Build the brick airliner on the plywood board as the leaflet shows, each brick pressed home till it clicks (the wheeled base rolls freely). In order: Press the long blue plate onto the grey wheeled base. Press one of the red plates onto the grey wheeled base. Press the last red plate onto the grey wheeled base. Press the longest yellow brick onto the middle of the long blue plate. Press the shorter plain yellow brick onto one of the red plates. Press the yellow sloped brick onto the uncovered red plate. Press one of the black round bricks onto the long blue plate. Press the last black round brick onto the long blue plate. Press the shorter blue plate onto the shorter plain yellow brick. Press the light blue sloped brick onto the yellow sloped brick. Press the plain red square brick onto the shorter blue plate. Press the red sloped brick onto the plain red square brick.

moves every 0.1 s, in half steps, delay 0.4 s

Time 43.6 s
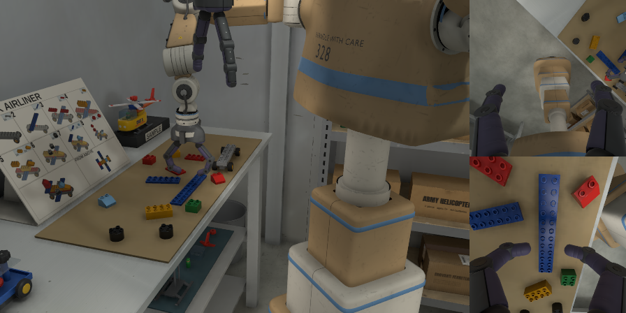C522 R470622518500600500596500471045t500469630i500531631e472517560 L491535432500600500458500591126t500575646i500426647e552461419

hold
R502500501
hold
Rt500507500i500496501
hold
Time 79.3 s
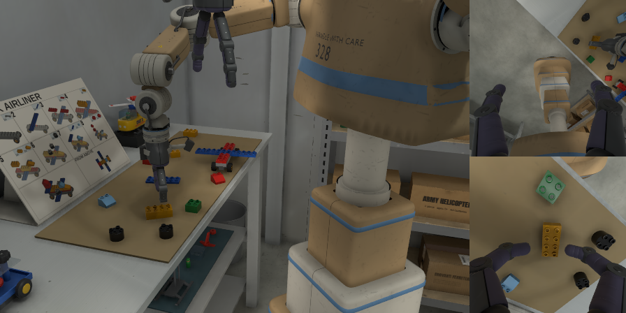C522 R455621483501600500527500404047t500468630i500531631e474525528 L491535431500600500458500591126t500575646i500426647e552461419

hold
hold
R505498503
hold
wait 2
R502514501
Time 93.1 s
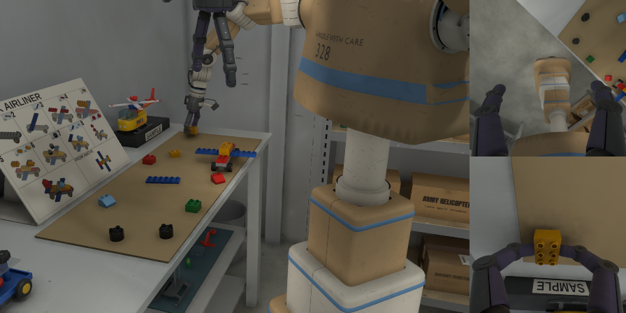C522 R459627634479598505477500403026t500478629i500520630e509519610 L491535432500600500458500591126t500575646i500426647e552461419

R545472384499442498500
R547478383498444499500
R548480379498444499500
R550484379498444499500e496502499
R548486379498444499500e487508497
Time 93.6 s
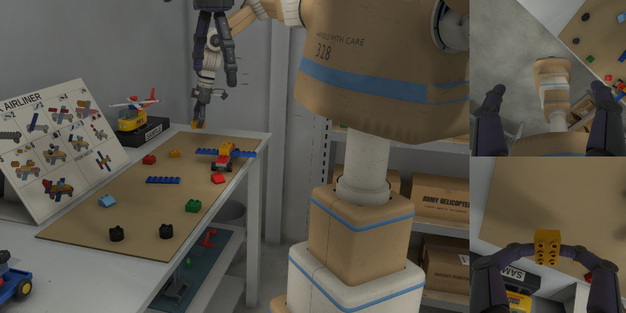C522 R469616610480598495528501404026t500478630i500520630e525512617 L491535432500600500458500591126t500575646i500426647e552461419

R548488379498442501500
R547492383499442498500
R545496386499440498500
R542502395499438498500
R533506416498444501500
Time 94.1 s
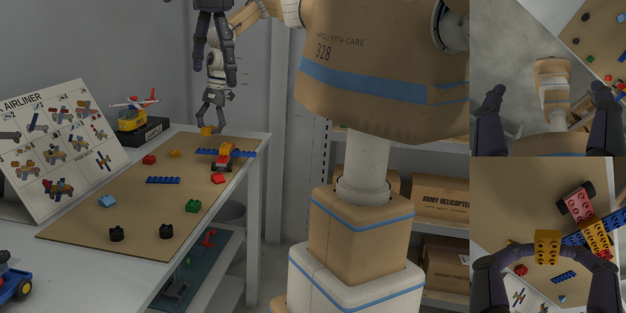C522 R481612579485598486571501430026t500478630i500520630e527511617 L491535432500600500458500591126t500575646i500426647e552461419

R520512451498458501500
R512512476500476500500
R506508492499490498500
R502504499
R502502499500500500500
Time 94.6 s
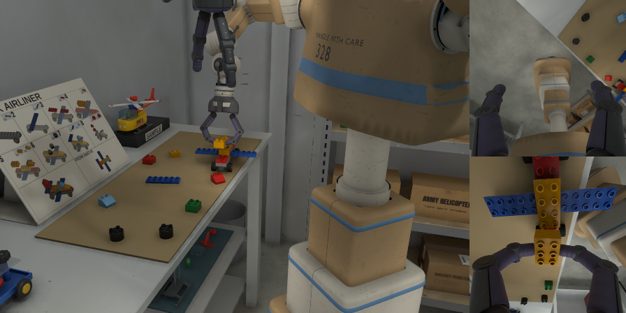C522 R491613553494598480597501475026t500478630i500520630e512516612 L491535431500600500458500591126t500575646i500426647e552461419

hold
hold
hold
hold
hold
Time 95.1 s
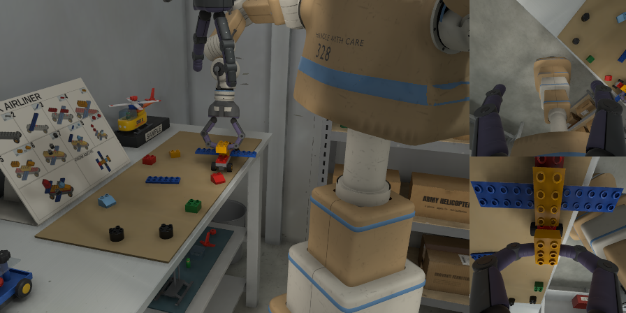C522 R492615551497598480598500483026t500478630i500520630e508517610 L491535432500600500458500591126t500575646i500426647e552461419

R502498499
R504500499
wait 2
R502496499
R502498499
R502504499
R502512499
R501516502
R501516504499500502500
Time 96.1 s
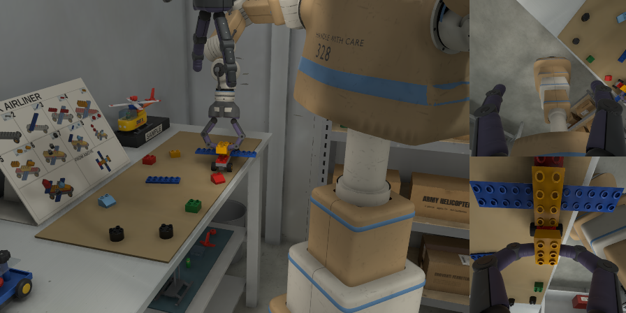C522 R492615551497598480598500483026t500478630i500520630e508517610 L491535432500600500458500591126t500575646i500426647e552461419

R502512501
R502508501
R502504499
R501504498
R503506497
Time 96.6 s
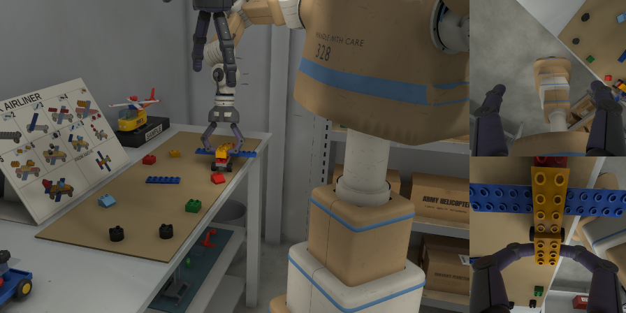C522 R492620552496598479598500483026t500478630i500520630e507518609 L491535432500600500458500591126t500575646i500426647e552461419

R504508499
R504512501
R504516501
R504518501
R504518501
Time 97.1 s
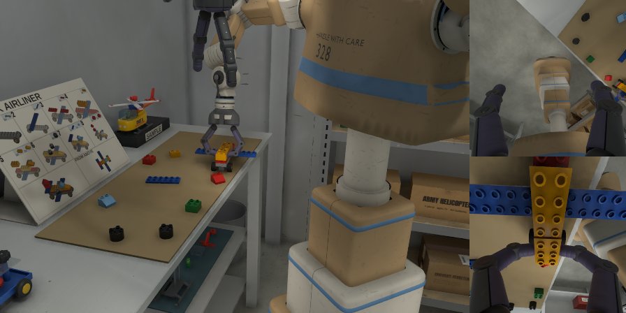C522 R491621552495598479598501482026t500478629i500520630e507519609 L491535431500600500458500591126t500575646i500426647e552461419

hold
R504510501
R502500501
R502490501
R504490499
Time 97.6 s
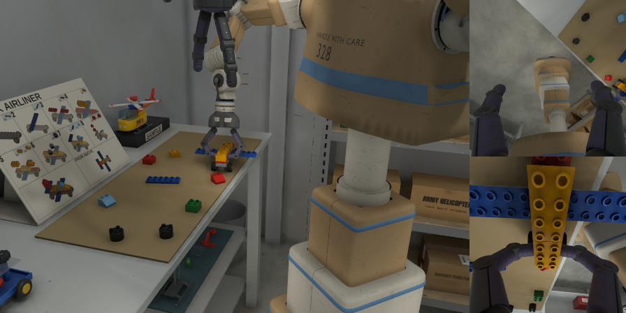C522 R491623552495598479598501483026t500477629i500520629e506520608 L491535432500600500458500591126t500575646i500426647e552461419

R504492499
hold
hold
Ri500473483
hold
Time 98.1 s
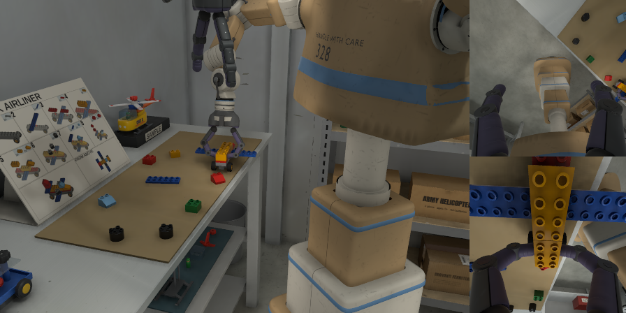C522 R492623552496598479598500483026t500478629i500520630e506520608 L491535432500600500458500591126t500575646i500426647e552461419

Rt500512494i500480489
R501494498t500504499i500493498
R501492498t500499500i500501500
Rt500497500i500503500
R502490499t500495499i500506499
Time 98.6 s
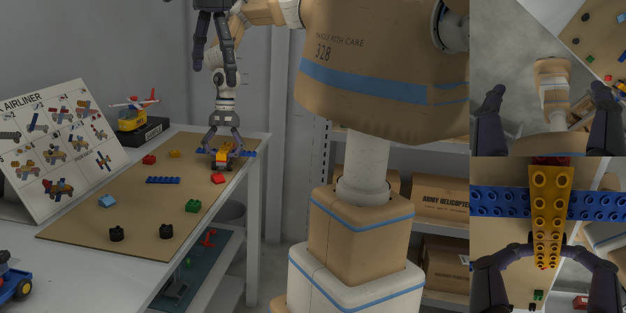C522 R492622552496598479598500483026t500478629i500520630e506519609 L491535432500600500458500591126t500575646i500426647e552461419

R501474502502496499500t500490500i500511500
R492458508504492499500t500493500i500509500
R470456525506486498500t500497500i500505500
R444466544510480499500
R423486561512476499500
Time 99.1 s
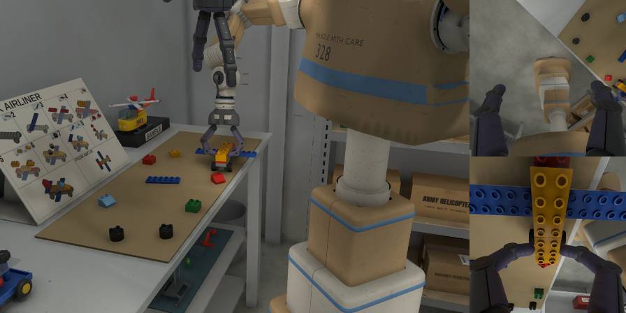C522 R491621552496598479598500483035t500473629i500524630e507519609 L491535432500600500458500591126t500575646i500426647e552461419

R408504571514474498500
R402516575515472500500
R404524572513472503500e452510468
R413526568514474505500
R425524560514476505500
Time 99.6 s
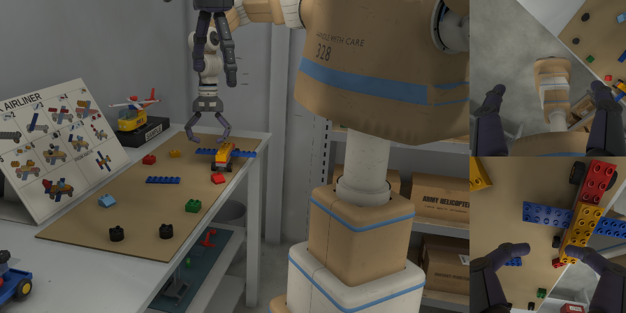C522 R478614563500599486600500499046t500468629i500531630e507517609 L491535432500600500458500591126t500575646i500426647e552461419

R446520546511478503500
R465514530509482504500
R483506515507490504500
hold
hold
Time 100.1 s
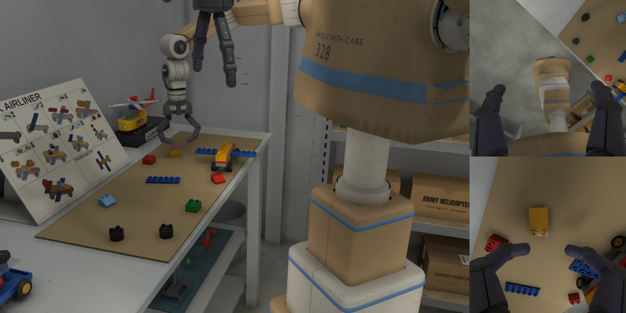C522 R454620580501600496597500522046t500468629i500531630e496520601 L491535432500600500458500591126t500575646i500426647e552461419

hold
R503508497
R503520497500502500500
R504530499
R504534499
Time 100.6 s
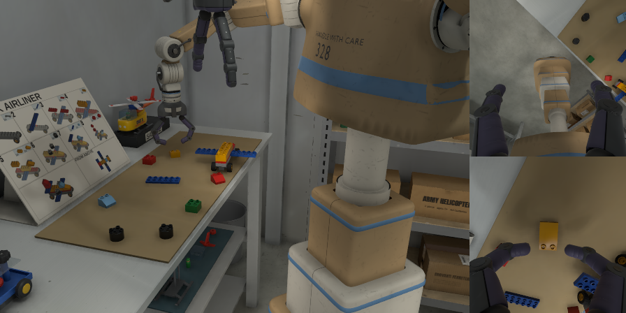C522 R451622583500600500596500529046t500468629i500531630e493521598 L491535432500600500458500591126t500575646i500426647e552461419

R506530498
R504522501
R504512499
hold
hold
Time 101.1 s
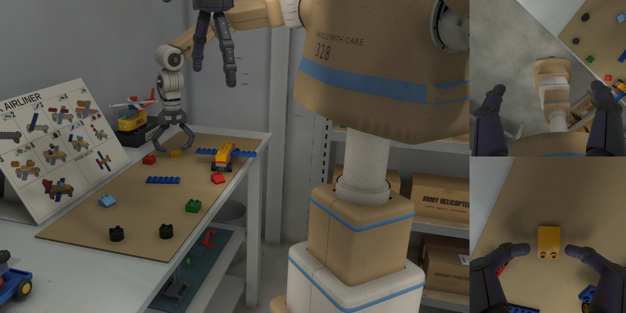C522 R451629583500600500596500528046t500468629i500531630e492524596 L491535432500600500458500591126t500575646i500426647e552461419

hold
Rt500504500i500495500
hold
Rt500507500i500495500
Ri500495500
Ri500495500
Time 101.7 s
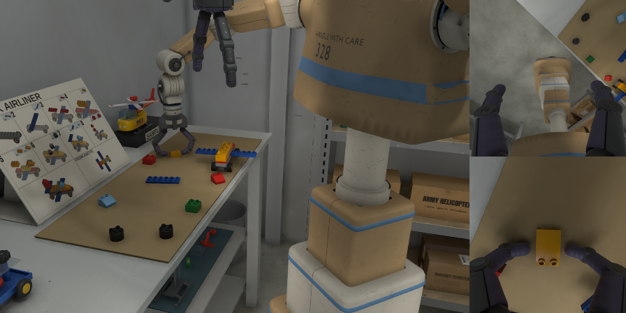C522 R451632583500600500596500528046t500468629i500531630e491526595 L491535432500600500458500591126t500575646i500426647e552461419

Rt500502500i500495500
Rt500502500i500495500
Rt500498500i500499500
Rt500504498i500490496
Rt500511494i500481489
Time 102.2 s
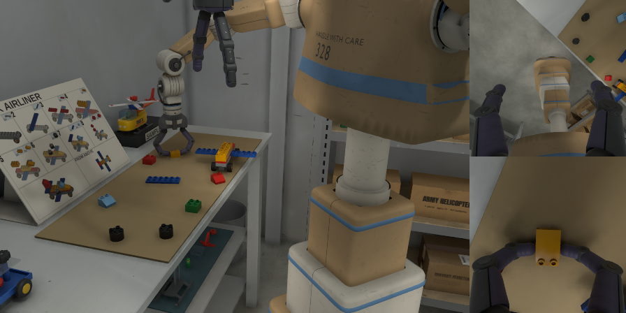C522 R451632583500600500596500528031t500476630i500523630e491526595 L491535432500600500458500591126t500575646i500426647e552461419

Rt500517491i500475484
Ri500477486
R506486498500502500500t500518491i500475485
R508470500500504500500t500518492
R526454497501510502500
R554444493500518500500i500474484
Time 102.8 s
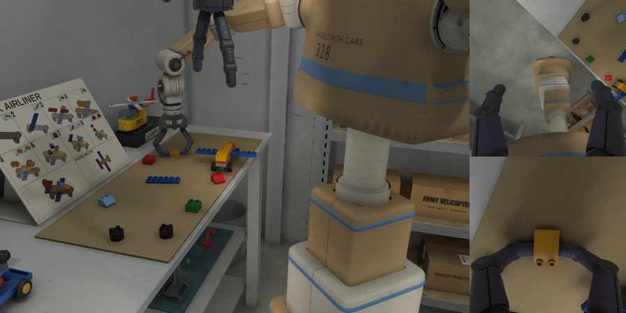C522 R451632583500600500596500528026t500477629i500519629e491526595 L491535432500600500458500591126t500575646i500426647e552461419

R581442492500524500500
R601446491499526498500
R613456490498526499500
R615464489498526499500
R611472488498526499500e567480533
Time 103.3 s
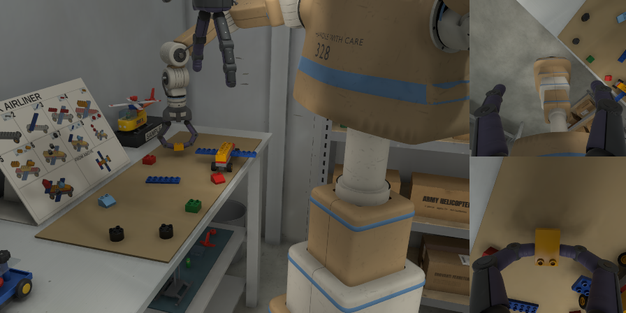C522 R456624583499600500598501521026t500478629i500520630e497521601 L491535432500600500458500591126t500575646i500426647e552461419

R603480488498526499500e561486527
R583494492499524498500e545492519
R557506495499520498500
R532514495499512498500
R514510498499504496500
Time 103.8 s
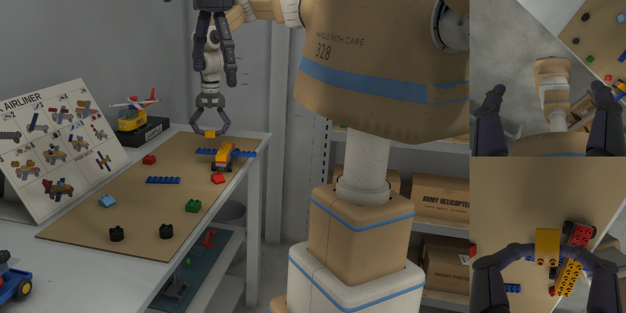C522 R484614580499600500600501497026t500478629i500520630e515514613 L491535432500600500458500591126t500575646i500426647e552461419

R504504499
R502502499
hold
hold
hold
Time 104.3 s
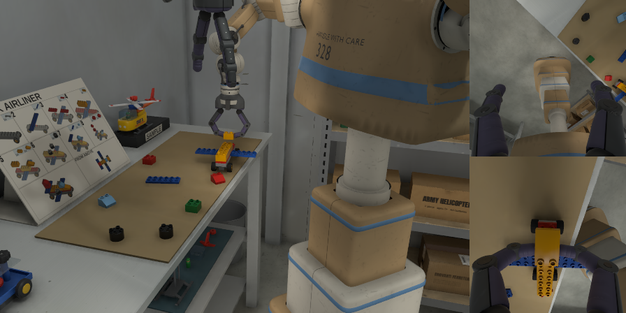C522 R497615579500600499598500483026t500478629i500520630e521513616 L491535432500600500458500591126t500575646i500426647e552461419

R502506499502500501500
R502516499503502503500
R501520498
R501516496502500501500
R501512496
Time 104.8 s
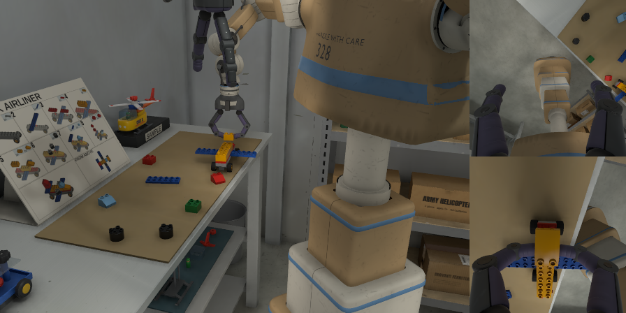C522 R497616579500600499598500483026t500478629i500520630e521513615 L491535432500600500458500591126t500575646i500426647e552461419

R503508497
R502504499
R502504499
R502506499
R502510499
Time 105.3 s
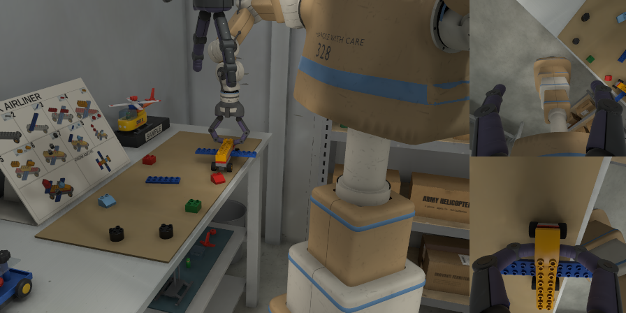C522 R496621579499600501598501482026t500478629i500520630e517514614 L491535432500600500458500591126t500575646i500426647e552461419

R502514499
R502516501
R502516501
R502516501
R504514499
